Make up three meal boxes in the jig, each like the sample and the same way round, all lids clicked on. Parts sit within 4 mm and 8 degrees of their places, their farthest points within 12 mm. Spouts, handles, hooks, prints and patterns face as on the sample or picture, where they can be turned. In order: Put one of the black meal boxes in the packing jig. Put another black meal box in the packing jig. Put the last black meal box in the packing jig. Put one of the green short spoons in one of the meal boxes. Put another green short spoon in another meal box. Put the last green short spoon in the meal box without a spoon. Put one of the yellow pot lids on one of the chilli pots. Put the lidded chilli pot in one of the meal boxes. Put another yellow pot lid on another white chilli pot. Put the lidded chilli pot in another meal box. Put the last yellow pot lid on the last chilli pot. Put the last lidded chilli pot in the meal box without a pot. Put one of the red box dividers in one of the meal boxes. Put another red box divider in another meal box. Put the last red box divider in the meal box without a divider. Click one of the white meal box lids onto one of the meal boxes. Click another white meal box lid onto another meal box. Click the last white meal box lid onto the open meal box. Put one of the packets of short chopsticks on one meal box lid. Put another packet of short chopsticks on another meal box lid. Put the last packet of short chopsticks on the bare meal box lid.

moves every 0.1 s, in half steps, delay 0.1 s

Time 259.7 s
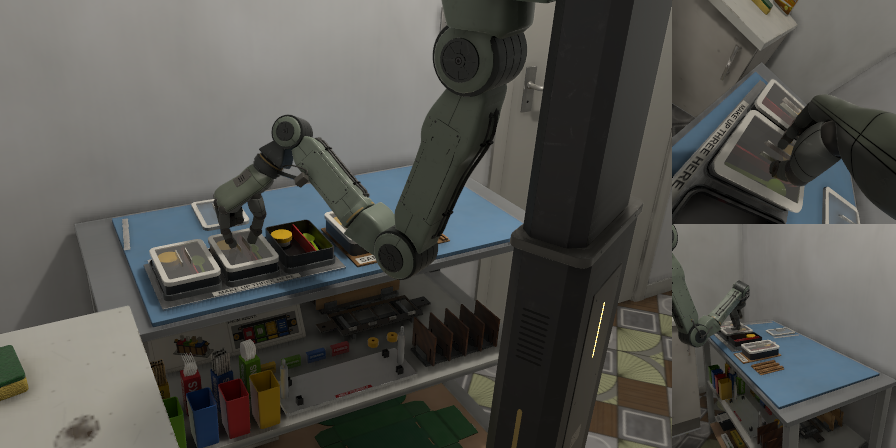C526 R443673581495599511407499463019t520526649i521574650m508553577r486551569e529657542

Rt500502500i499505500m500499508r500498507
Rt500503500i500499500m500501505r500500505
Rt500503500m500500504r500500504
Rt500503500m500500503
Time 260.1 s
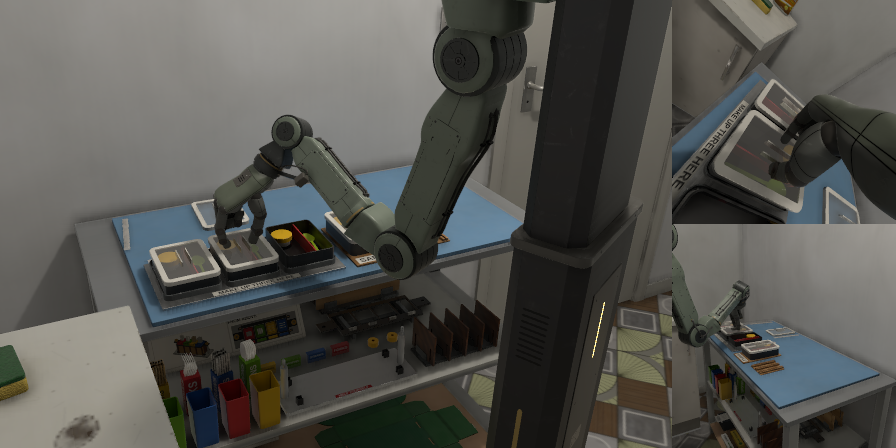C526 R443673581495599511407499463022t520526649i520583650m508552585r486548577e529657542

Rt500503500m500500503
R500496500t500503500
R500482500m499501502
R498464503t500502500
